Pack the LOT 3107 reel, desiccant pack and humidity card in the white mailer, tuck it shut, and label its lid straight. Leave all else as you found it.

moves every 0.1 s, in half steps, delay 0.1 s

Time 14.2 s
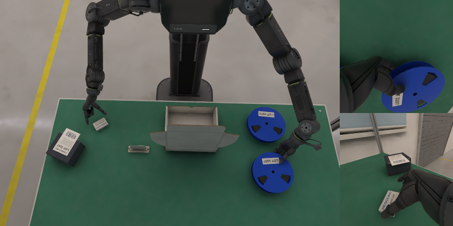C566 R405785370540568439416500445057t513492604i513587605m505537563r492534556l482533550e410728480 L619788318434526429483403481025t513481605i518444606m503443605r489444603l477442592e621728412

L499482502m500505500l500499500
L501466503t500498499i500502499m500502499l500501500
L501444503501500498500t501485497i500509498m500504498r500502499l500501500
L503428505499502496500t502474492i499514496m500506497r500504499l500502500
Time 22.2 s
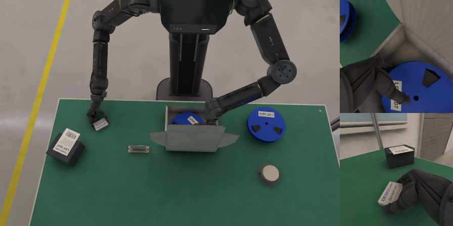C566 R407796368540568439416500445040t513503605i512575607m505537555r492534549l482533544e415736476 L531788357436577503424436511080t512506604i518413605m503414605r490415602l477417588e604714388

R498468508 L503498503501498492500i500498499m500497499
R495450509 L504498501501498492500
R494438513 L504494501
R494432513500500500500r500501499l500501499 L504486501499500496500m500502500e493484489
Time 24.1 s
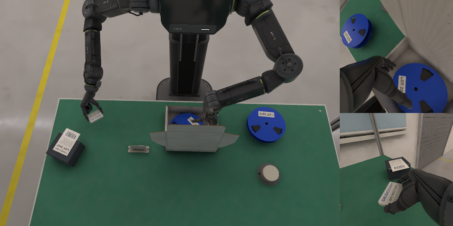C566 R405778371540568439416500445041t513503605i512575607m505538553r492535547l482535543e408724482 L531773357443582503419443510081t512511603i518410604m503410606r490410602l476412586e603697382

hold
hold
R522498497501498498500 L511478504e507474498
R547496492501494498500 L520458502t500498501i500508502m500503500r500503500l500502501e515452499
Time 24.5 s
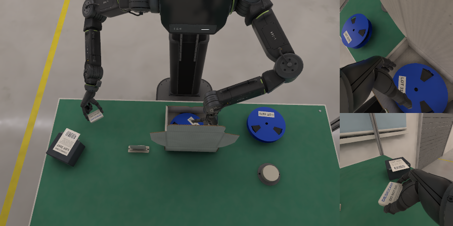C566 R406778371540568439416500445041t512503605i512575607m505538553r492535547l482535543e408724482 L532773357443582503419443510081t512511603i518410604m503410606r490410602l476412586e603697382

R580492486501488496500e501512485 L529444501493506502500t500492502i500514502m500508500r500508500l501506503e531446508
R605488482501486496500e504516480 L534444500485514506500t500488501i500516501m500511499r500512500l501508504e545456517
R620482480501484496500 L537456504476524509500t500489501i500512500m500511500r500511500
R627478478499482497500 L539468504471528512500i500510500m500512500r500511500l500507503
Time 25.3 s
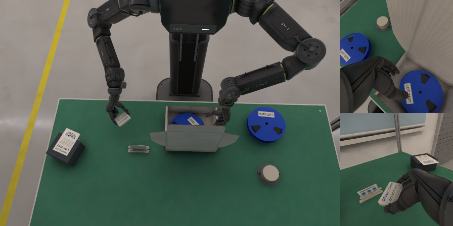C566 R442773365552567447427503432041t512503605i512575607m505538553r492535547l482535543e412732476 L543761357436576497429442541045t512494605i518439606m503434605r490435602l477431592e619688390

R630478481498482499500 L561494495464526514500t500488500m500505500r500505500l500505500
R630480481498482499500 L564494491464526514500t500489500m500503500r500503500l500504500
R632482482498482499500 L567492488462524513500t501494499i500505499m500504499
R632486482496482499500e562554446 L566492486462524513500t500499500i500500499m500501500
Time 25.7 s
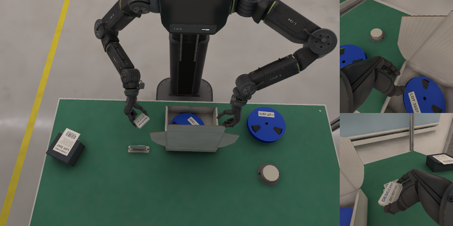C566 R467769361558566452435502424041t512503605i512575607m505538553r492535547l482535543e420743466 L555759355428569491444450566026t513481604i518443605m503442605r490441602l477440592e634689406

R631490479496482501500e567550444 L563492481462522513500t500498500i500501500m500501500
R631496479497484501500e571548443 L561490476462522513500t501488497i500504499m500503499
R629502479499484502500 L558488471462522513500t500498500i500499500m500499500
R629508479499484502500 L555486467460524512500m500499500
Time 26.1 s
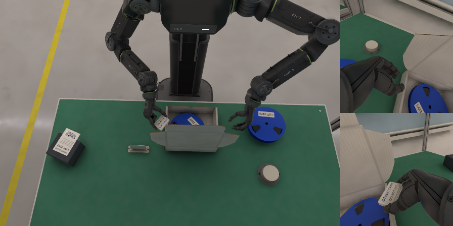C566 R487768358561566456441500419041t512503605i512575607m505538553r492535547l482535543e430750459 L564758351422562487456461581017t513475603i518446605m503444605r490442602l477440592e640690416

R628514476499482502500 L550484464460524512500i500496501
R625522478499482502500e582526447 L545482460460524512500
R615536476501484503500e574518448 L535482457462522513500
R599548480503486503500 L529482455462522513500
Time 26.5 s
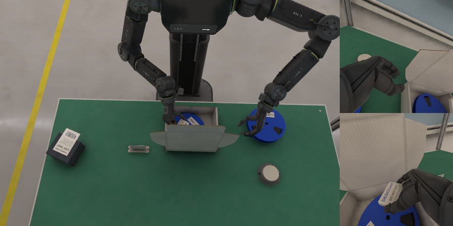C566 R510771354564567462450499413041t512503605i512575607m505538553r492535547l482535543e444757450 L572755344416552485471479593024t513479604i518442605m503442605r490442602l477440592e644692423

R571560483504490501500 L521480456462524513500
R544566487 L514480456462524513500
R524564491 L503482459462524513500
R513556494t500524498i502476498 L493486462464524514500
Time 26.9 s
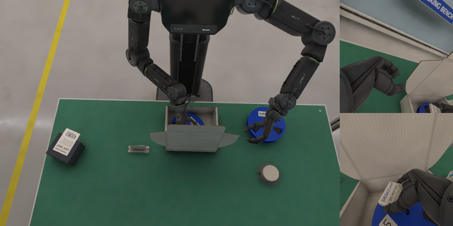C566 R523782350565568467455500411041t512503605i512575607m505538553r492535547l482535543e456759444 L576752336410542489489502599024t513479604i518442605m503442605r490442602l477440592e641705425

R508544496t500508500i501492500 L486490472469522511500
R505532497t500499500i500501500 L483496482475520511500
R502518501i500501500
L492500499492506504500
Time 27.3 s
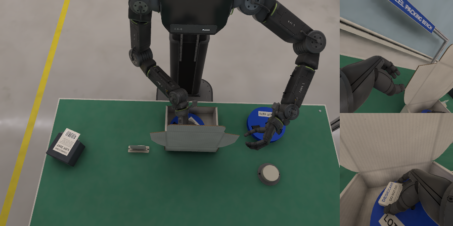C566 R525788349565568467455500411044t512501605i512577606m505538553r492535547l482535543e458759444 L574751332407535494500516599024t513479604i518442605m503442605r490442602l477440592e638712423

hold
Rt500501500
Ri499499501
L497498501
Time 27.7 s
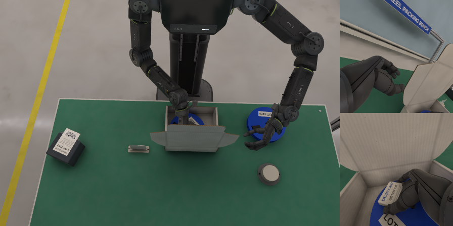C566 R525789349565568467455500411044t513501605i513578606m505538553r492535547l482535543e459759444 L573751332406534495501518598024t513479604i518442605m503442605r490442602l477440592e637714422

R495490503t499501501i499498501
R492476506
R487460508i499496501e478496495
R484452510t500499500i500506499m500499510r500498508l501497507
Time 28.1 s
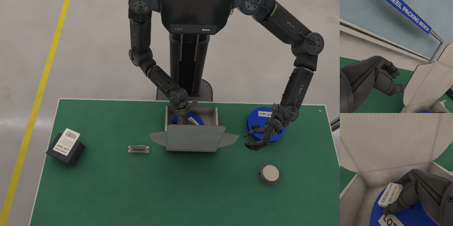C566 R524786350565568467455500411046t512499605i512577607m505538553r492535547l482535543e457759445 L573751332406534495501518598024t513479604i518442605m503442605r490442602l477440592e637714422

R487454508t501505501i501500500m500499509r500499507
R489464507t501512501i501492501m500500504r500500503l500499503
R492478504t501517501i501485502m500500497r500500498l500501498
Rt500492498i500507498m500500502r500500502l500500502
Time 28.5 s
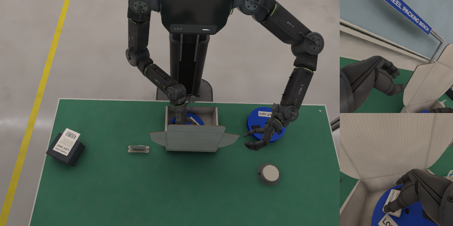C566 R522780351565568467455500411037t513506607i513574607m505537560r492534553l482533548e455758444 L573750332406534494501518598024t513479604i518442605m503442605r490442602l477440592e637714422

Rr500499503l500500501
Rr500500502l500500502
Rr500500501l500500501
Ri500501500
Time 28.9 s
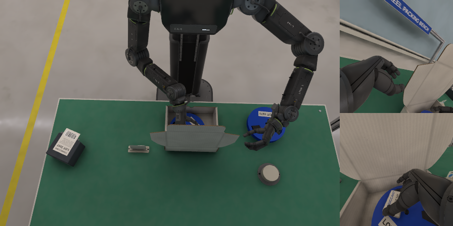C566 R521779351565568467455500411051t512497605i512583605m505537562r492534555l482533549e454758444 L573751332406534494501518598024t513479604i518442605m503442605r490442602l477440592e637714422

hold
L497498503
R495500503 L495496503
hold
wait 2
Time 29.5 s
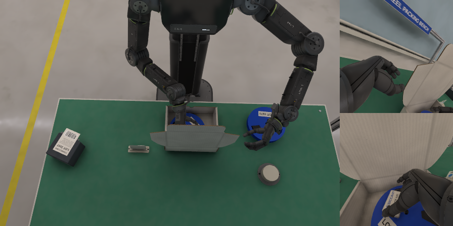C566 R521779351565568467455500411052t513495604i512583605m505537562r492534555l482533550e454758444 L573750332406534494501518598024t513479604i518442605m503442605r490442602l477440592e637714422

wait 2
Rt500499500i502502500m500501510r499499504l500500501
Rt500496499i503504499m499510527r499502522l501498512
Rt500495499i505505499m498535539r497523542l499509533
Rt500495499m499546532r498549541l496536539
